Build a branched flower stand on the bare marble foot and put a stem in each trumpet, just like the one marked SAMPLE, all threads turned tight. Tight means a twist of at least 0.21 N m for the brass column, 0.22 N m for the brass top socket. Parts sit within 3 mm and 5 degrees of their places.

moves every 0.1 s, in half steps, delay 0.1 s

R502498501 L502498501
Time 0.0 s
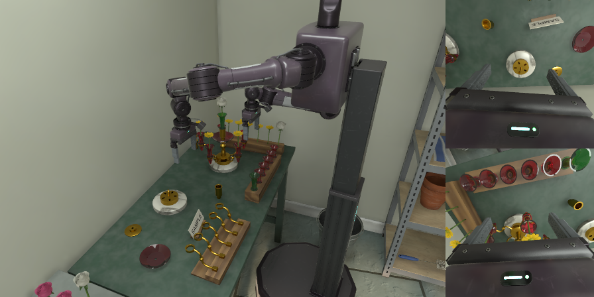C531 R527685596500600500450500414110e616650591 L454674532500600500450500414110e483576471

R507488508501506502500
R514470519499512502500
R524462539497524503500
R534466559497540505500
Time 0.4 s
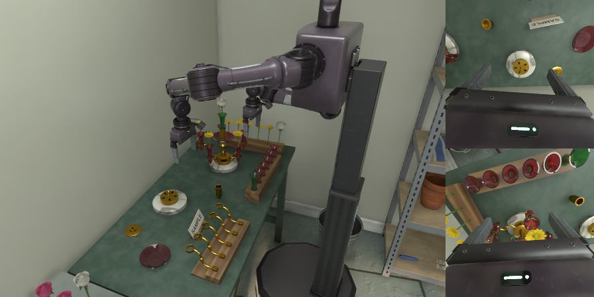C531 R529680600499600499441498419110e617650591 L454674532500600500450500414110e483576471

R543478575496550507500
R550492583494554508500
R549498586494558508500
R549500588493558506500
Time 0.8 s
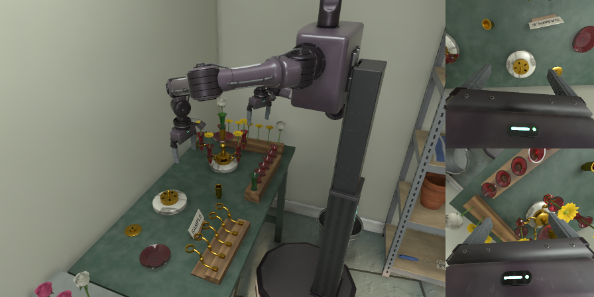C531 R538677616493600497417492445110e623650588 L454674532500600500450500414110e483576471

R549502588493558506500
R547502588492558507500
R547502588490558507500
R549502588489558505500
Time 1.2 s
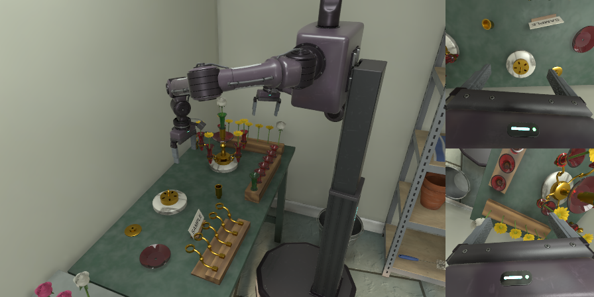C531 R548677635485599495402485487110e622649581 L454674532500600500450500414110e483576471

R549502588489556503500
R547500588487556506500
R548502590487558506500
R549502588487558504500
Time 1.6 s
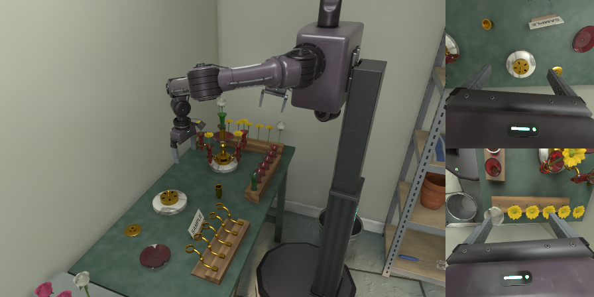C531 R560678657477597493409482538110e609650584 L454674532500600500450500414110e483576471

R549500588484556503500 L504498499
R549500588482554503500
R549500588482556503500
R549500586482556503500
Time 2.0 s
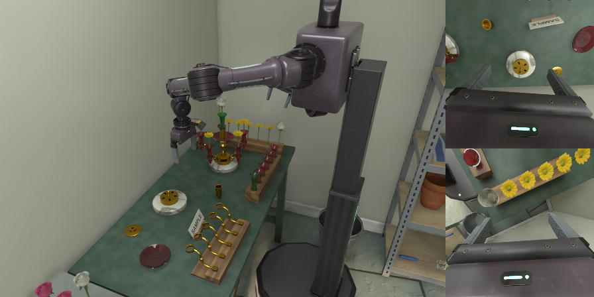C531 R571678677471595490435488575110e602650598 L454674532500600500450500414110e483576471

R548500584482552503500
R544500579482550503500
R536498564486542502500
R526498544492530502500
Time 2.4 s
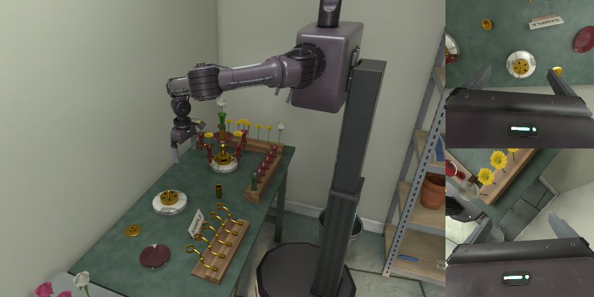C531 R580679694465593489467498594110e600646614 L454674532500600500450500414110e483576471

R516498525496516501500
hold
hold
hold
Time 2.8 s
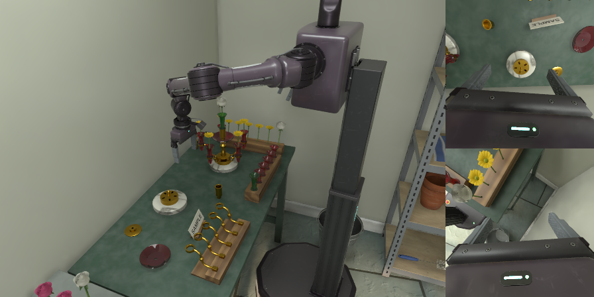C531 R582679697463593490474500597110e600645618 L454674532500600500450500414110e483576471

R501500498500500500500
hold
hold
R502504499e499506502 L502506499e498508507
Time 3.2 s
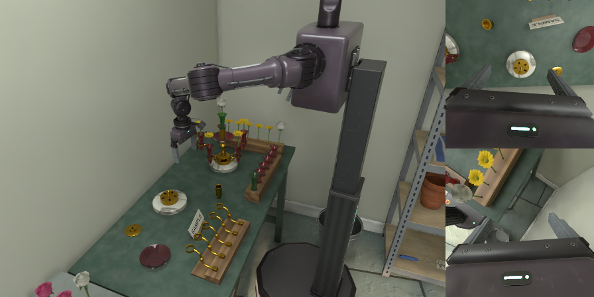C531 R582679697464593490474500597110e600645617 L454674532500600500450500414110e483576471

R501514498e499516502 L502516499e498518507
R501526498e499528502 L501526498e499530504
R501536498e499536502 L501536498e499538504
R502544499e496540501 L501544498e498544507
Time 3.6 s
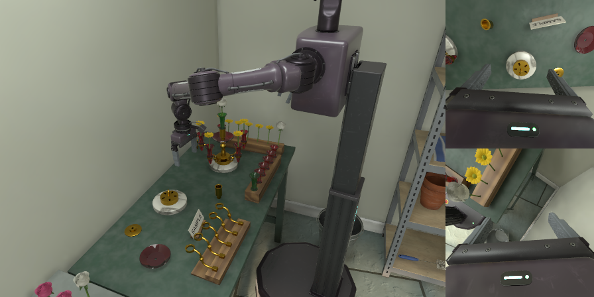C531 R582685697464593490474500597110e600651617 L454681532500600500450500414110e483582471

R502552499e494540500 L502552499e498548507
R499548498e496540501 L502548499e498546507
R501538498e499540502 L501538498e499540504
R504536499e499540502 L501536498e499540504
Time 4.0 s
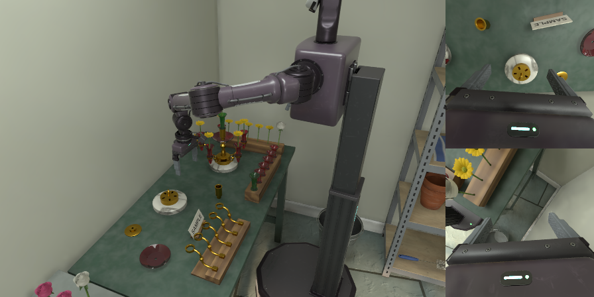C531 R582695697464593490474500597110e599660617 L454691533500600500450500414110e483592471

R502538499e499540502 L503538497e499542504
R501540498e499540502 L503540497e499542504
R501540498e498540501 L502540499e497542505
R502542499e498540501 L502542499e498544507
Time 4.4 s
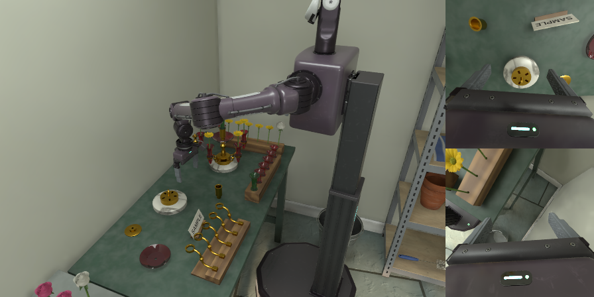C531 R582705697464593490474500597110e599669617 L454700532500600500450500414110e483601471

R500540500e499540502 L501540498e497542505
R501538498e499540502 L501538498e499542504
R501536498e499540502 L502536499e499540504
R502538499e499540502 L502538499e497542505
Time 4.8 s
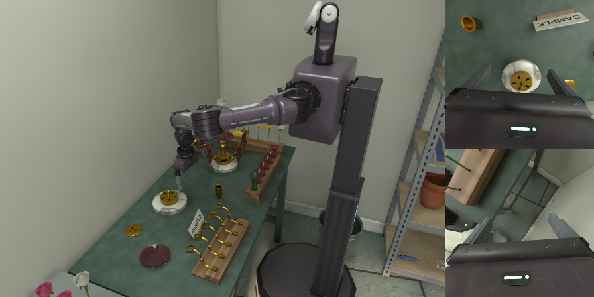C531 R582714697464593490474500597110e599679617 L454710532500600500450500414110e483610471

R502540499e499540502 L502542499e497544505
R501540498e498540501 L501542498e499542504
R501538498e498540501 L501538498e499540504
R502534499e501540502 L501532498e499538502
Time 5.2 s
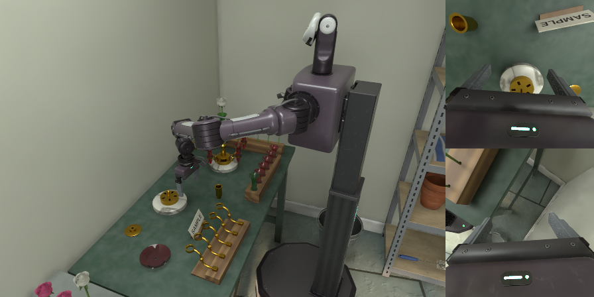C531 R582722697464593490474500597110e599686617 L454718532500600500450500414110e483617471

R502526499e504540505 L502524499e499536502
R502516499e503526503 L502516499e499524502
hold
hold
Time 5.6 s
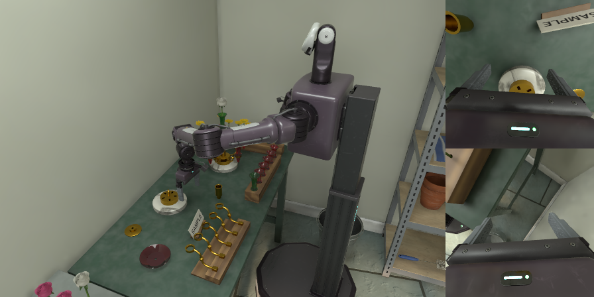C531 R582727697464593490474500597110e600694618 L454723532500600500450500414110e483625471

hold
hold
hold
L519494488500500500460
L539490476500498500460
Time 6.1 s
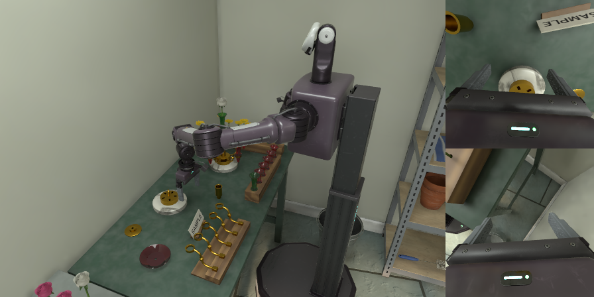C531 R582727697464593490474500597110e600694618 L455723532500600500450500414110e483624469

L557484462500496500460
L572480453499496498500
R501498498 L577478452499496498460
L579480449499496498460
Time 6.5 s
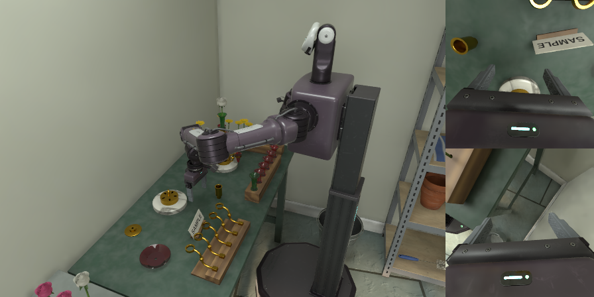C531 R582727697464593490474500597110e600694618 L468719524501600500452500412080e489624456

L579480449499496498460
L581480449499496498472
L583486448498496499500
L583494450497496497500
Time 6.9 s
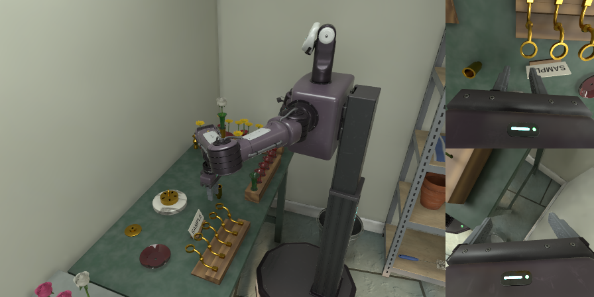C531 R582727697464593490474500597110e600694618 L486714513501600500455500411031e500625443

L581508451499496496500
L577524452
L565540458499498498500
L549548469
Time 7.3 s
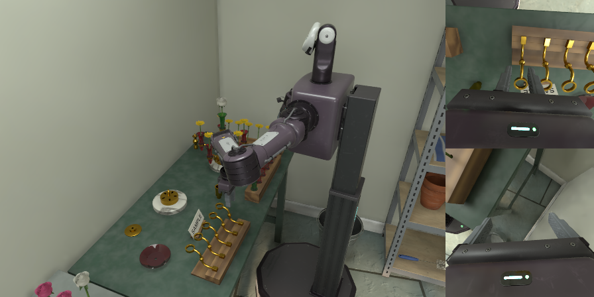C531 R582727697464593490474500597110e600693618 L503718502503600499457500410031e510626433

L530548481500498500500
L516542491500498500500
L507536496
L505530496
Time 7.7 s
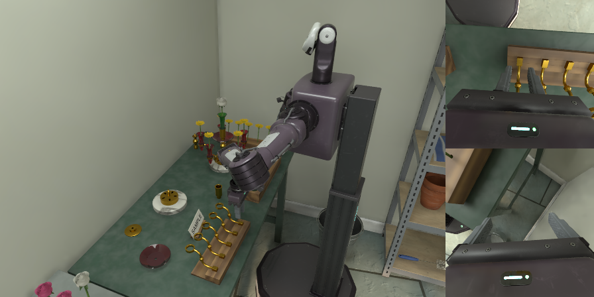C531 R582727697464593490474500597110e599693618 L509728498503600498458500409031e511627433

L503516497
hold
hold
hold
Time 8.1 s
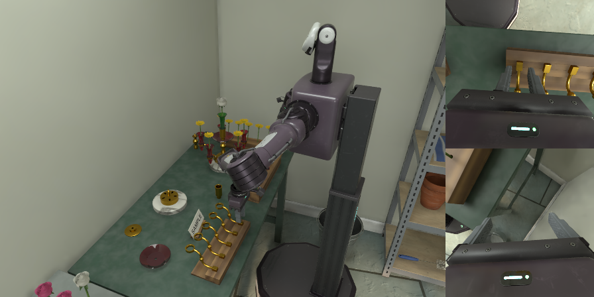C531 R582727697464593490474500597110e600693618 L509731498503600498458500409031e510628433

hold
L500500500
L500508500
L502520499
L504528499
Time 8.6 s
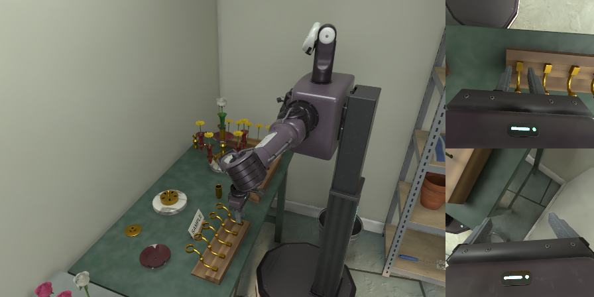C531 R582727697464593490474500597110e600693618 L509733498503600498458500409031e510628434

L504530501
L502520499e484500511
L502508499
L500500500
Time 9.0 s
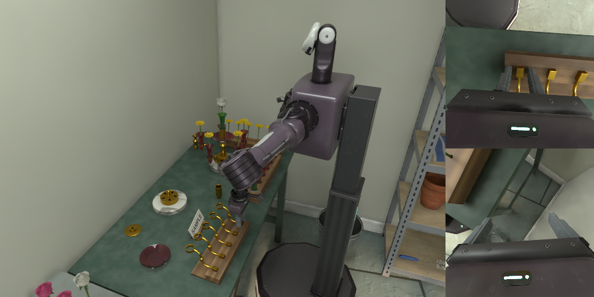C531 R582727697464593490474500597110e600693618 L509738498503600498458500409031e507628436

hold
L501500498500500500477
hold
hold
L502498499
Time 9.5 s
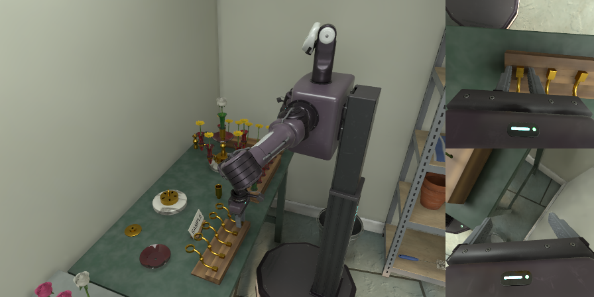C531 R582727697464593490474500597110e599693618 L509738498503600498458500409030e507628436

hold
hold
L502486499
L500466500
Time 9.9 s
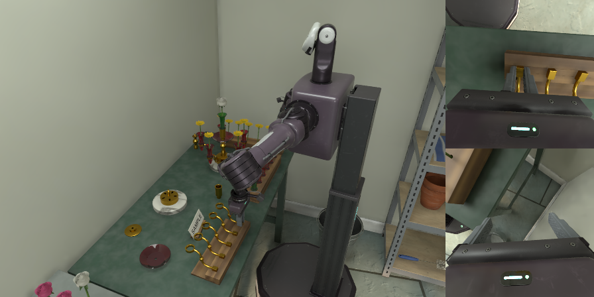C531 R582727697464593490474500597110e599693618 L509738498503600498458500409014e507628436

L494456514
L480460537500502500500
L465470563501504502500
L451480581501506502500
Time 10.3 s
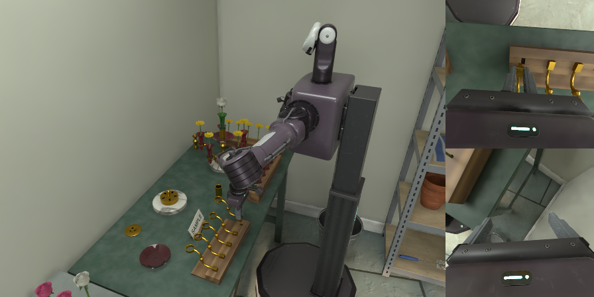C531 R582727697464593490474500597110e600693618 L506729504503600499457500410014e502628441

L444484586500508500500
L437484584501510502500e438490585
L434484578501510504500
L428482572503508503500
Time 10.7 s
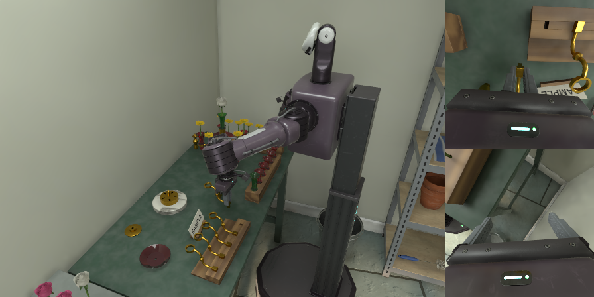C531 R582727697464593490474500597110e599693618 L494727520503600498452500412014e490627455

L421482565502508501500
L414484561501508502500e473492569
L410484554501508502500e476488566
L407484545502510501500e484488557
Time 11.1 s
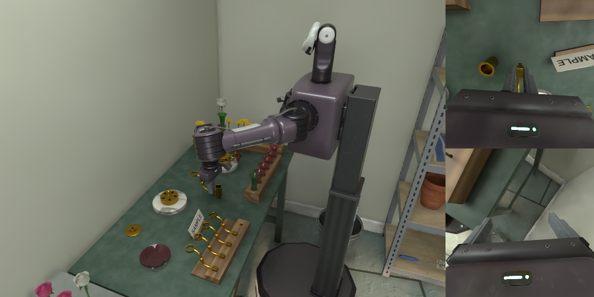C531 R582727697464593490474500597110e600693617 L474723538502600498446500416014e482624473

L404484535503510503500e488492552
Re499498502 L400482530501508504500e488492558
L400484522501508502500e489492562
L398484516501508502500
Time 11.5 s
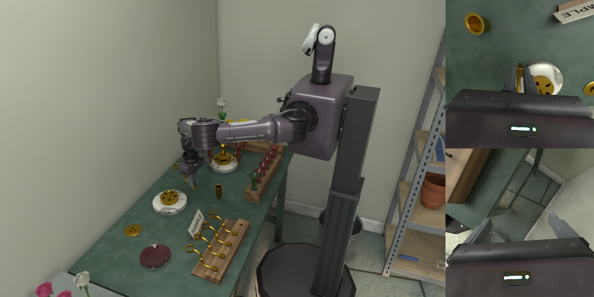C531 R582727697464593490474500597110e600694618 L455720545501600499441500419014e480623482

L398490508501508504500
L399496503501508504500
L414510499501506502500
L443526496
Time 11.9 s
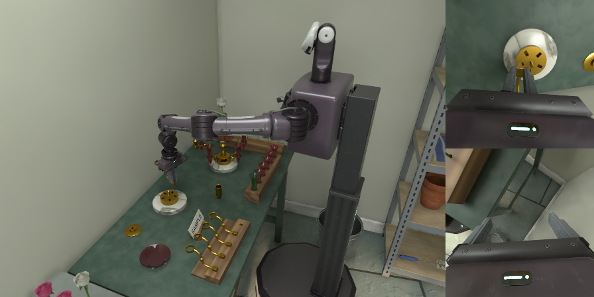C531 R582727697464593490474500597110e600693617 L429719548501600500435500424014e479624501

L469536495501502504500
L490536495
L501526496
L503510497
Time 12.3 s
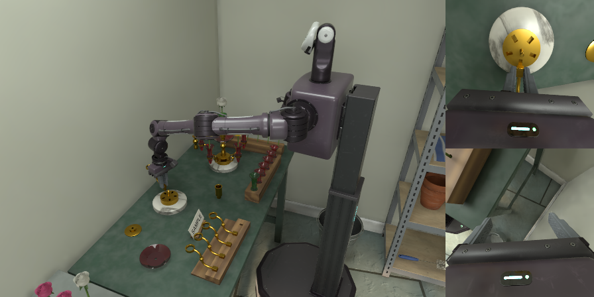C531 R582727697464593490474500597110e600693617 L423726548500600500434500425014e480630507

hold
L503498497
hold
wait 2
L505496494
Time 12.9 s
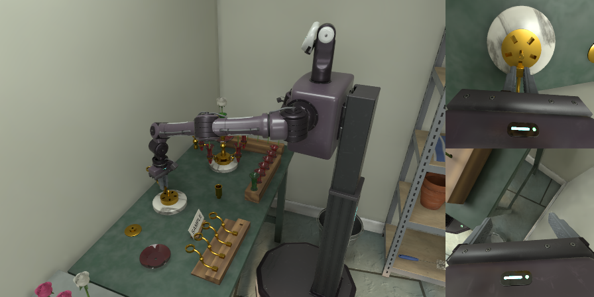C531 R582727697464593490474500597110e600693617 L423727548500600500434500425014e480630507

hold
hold
hold
L504502499
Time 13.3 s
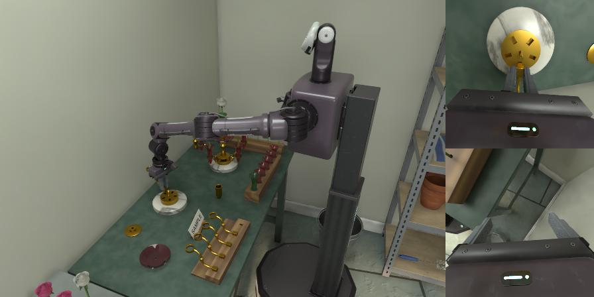C531 R582727697464593490474500597110e600693617 L423727547499600500434500425014e480630506

L503508497
L503510497500500500500
L501510498
L504512499
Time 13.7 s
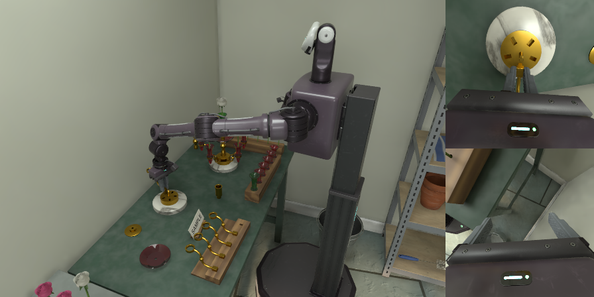C531 R582727697464593490474500597110e600693617 L423730547500600500434500425014e481632508

L503516497
L503518497
L505516496
L505510496
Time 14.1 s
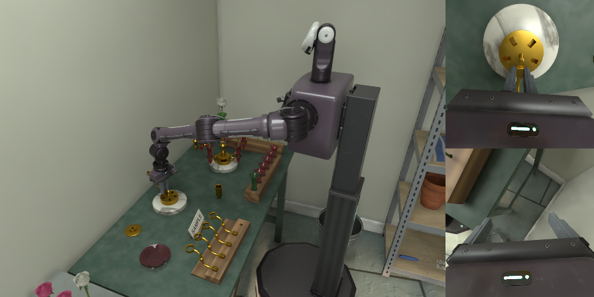C531 R582727697464593490474500597110e600693617 L423734547500600500434500425014e481634509

hold
hold
L505500496500500500510
L505500496500500500509
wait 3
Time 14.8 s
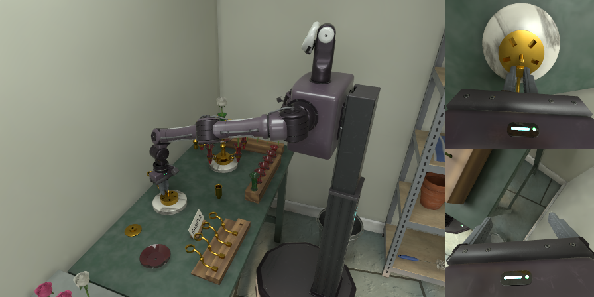C531 R582727697464593490474500597110e600693617 L423734547500600500434500425019e481635509

hold
L503486497
L503464497
L514446485500498500508
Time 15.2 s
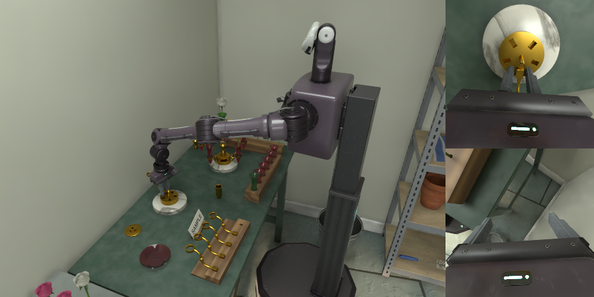C531 R582727697464593490474500597110e600693617 L423732547500600500434500425023e481632507

L535438471499496498500e488452433
L557448454499494498500e493456408
Re499496502 L574468440499492498500e503470393
L582482432499492498500e510480395
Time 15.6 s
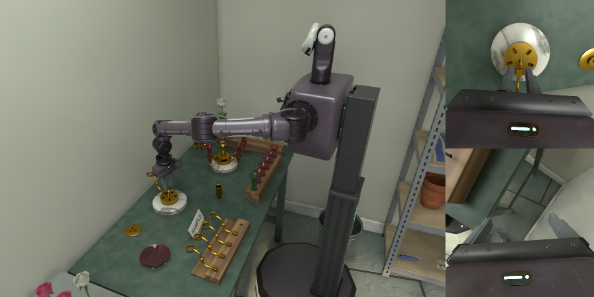C531 R582727697464593490474500597110e600693618 L432721540500600499437499422023e480623486

L586488430499492498500
L584488433499492498500
L584488433499492498500
L584488433499492498500
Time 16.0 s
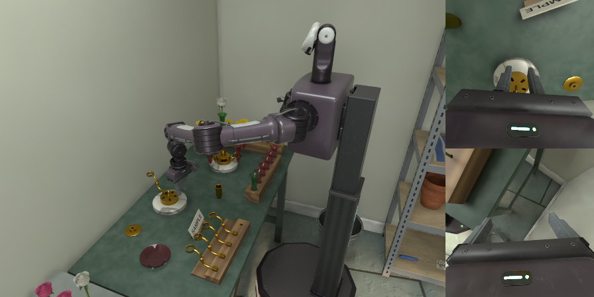C531 R582727697464593490474500597110e600693618 L451718525500600499442499419031e486622463

L584488433499492498500
L584490433499490496500
L586490432499490496500
L584490433499492498500
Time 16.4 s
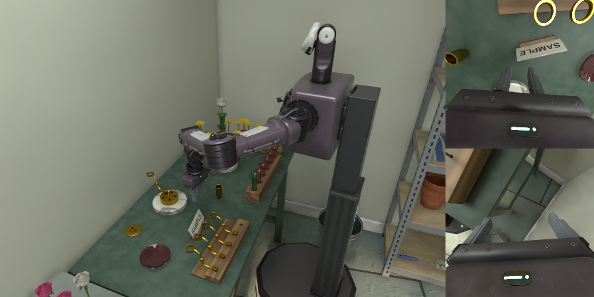C531 R582727697464593490474500597110e600693618 L469715510501600499448500415031e498623445

L584490433499492498500
L584496433499492498500
L584506433499492498500
L578522439499492498500e582512454
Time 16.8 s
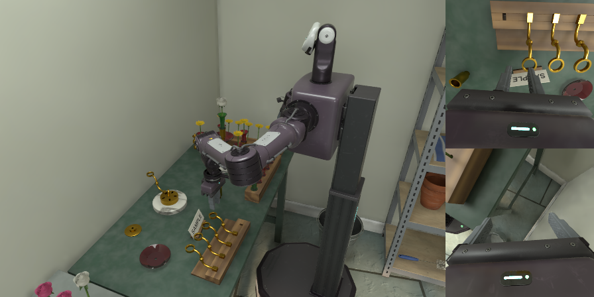C531 R582727697464593490474500597110e600693618 L486714497502600499453500412031e511625433

L569544446499494498500e573510464
L552554459499494498500e546502480
L534550473e518492490
L519542486
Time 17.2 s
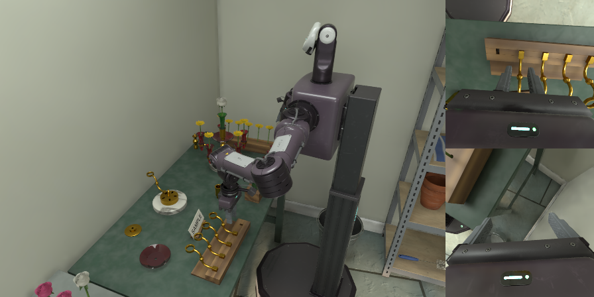C531 R582727697464593490474500597110e600693618 L500722485503600499458500409031e527627424

L507536496
L502526499
L502512499
hold
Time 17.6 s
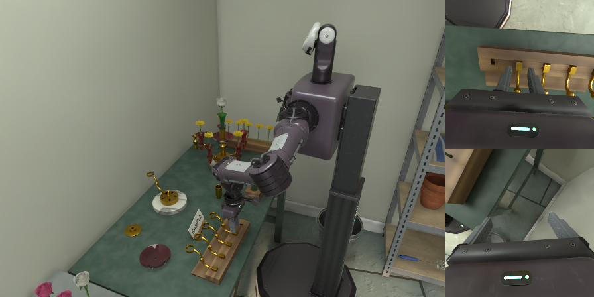C531 R582727697464593490474500597110e600693618 L503731484504600498458500409031e525626425

hold
hold
hold
hold
L501498502
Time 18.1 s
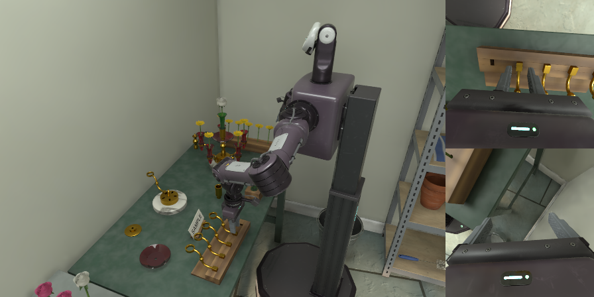C531 R582727697464593490474500597110e600693618 L503731484504600498458500409031e525626425

hold
hold
hold
L502514499
L502530499
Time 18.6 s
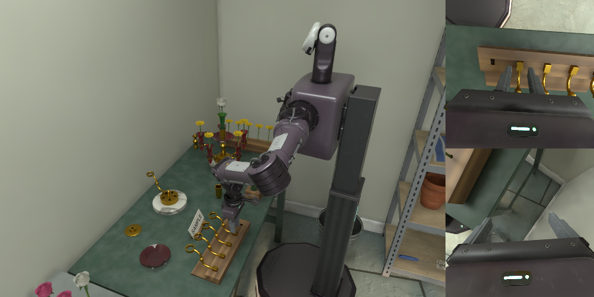C531 R582727697464593490474500597110e600693618 L502731484503600499458500409031e524626426

L502532499500498500500
L502526499500498500477
L502514499
hold
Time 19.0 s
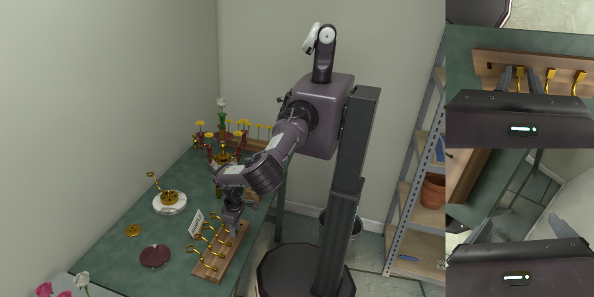C531 R582727697464593490474500597110e600693618 L503738484504600498459500409031e520626427

hold
hold
hold
L502494499
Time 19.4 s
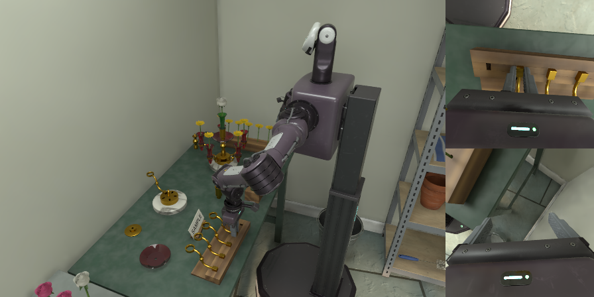C531 R582727697464593490474500597110e600693618 L503738484504600498459500409014e520626427

L502476499
L499458502501502502500
L482454518501512502500
L461458537501524502500
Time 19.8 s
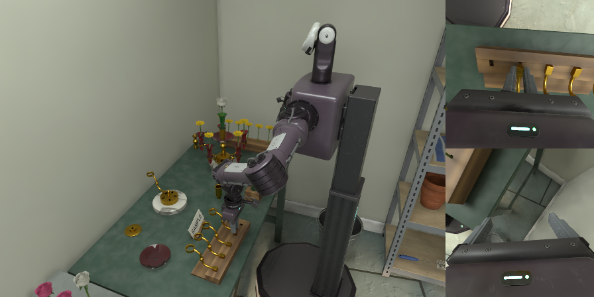C531 R582727697464593490474500597110e600693618 L501731486503600499455500411014e522626426

L441462555500536500500
L428466566500544500500
L425468569501548502500
L426470568501548502500
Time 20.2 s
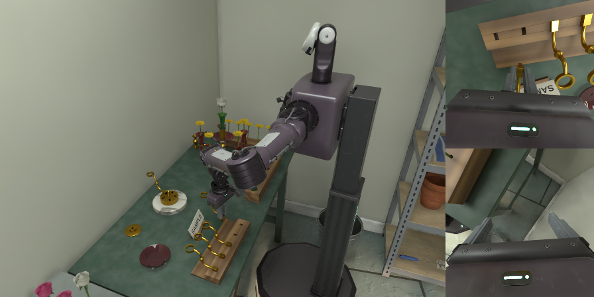C531 R581727697464593490474500597110e600693618 L486724499502600498429500429014e506626437

L425474571501548502500
L425480571501548504500e434488572
L423488571503548503500e441488574
L423496571502548501500e447490581
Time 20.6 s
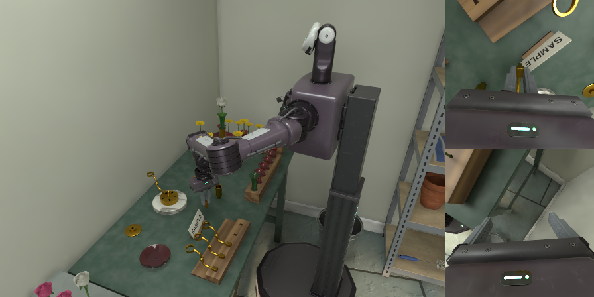C531 R582727697464593490474500597110e600693618 L471720513501600498410500456014e495625448

L423500571502548501500
L421498572502550501500
L423500571502550501500
L425500571501548502500
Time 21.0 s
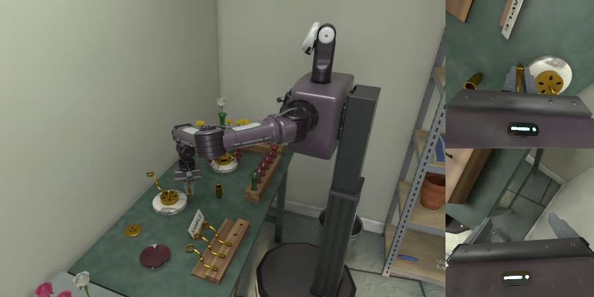C531 R582727697464593490474500597110e600693618 L451720532500600499400500498014e483623472

L425500569501548502500e477496605
L426502568502548501500e485496609
L440508556502540501500
L458516540502528501500
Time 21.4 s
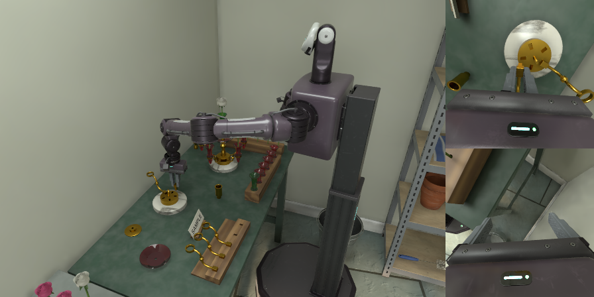C531 R582727697464593490474500597110e600693618 L435721547500600500405500532014e479623494

L478528517501516502500
L491528505
L499518498
hold
